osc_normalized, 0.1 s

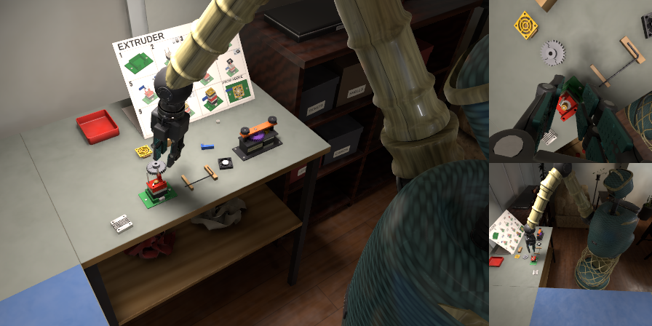R 691 -330 122, 18 -4 -98, -97 18 -19, 28. Base. Camera 293 447 895, 17 -71 -68, -97 -26 2

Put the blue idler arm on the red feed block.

[-0.017, -0.041, -0.012, 0.043, -0.053, -0.213, 0.49, 0.000, 0.000, 0.000]
